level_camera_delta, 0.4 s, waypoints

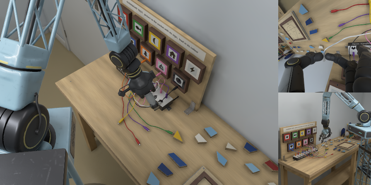R 67 927 631, 45 86 -23, -26 37 89, 4, tips 0 -16 158, 30 105 171, 0 11 161, -30 104 171. Base. Camera 1156, 0 80 60, 100 0 0

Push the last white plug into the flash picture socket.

R566481556492454506496t500516489i500497501m500475483r500498501 B500500500
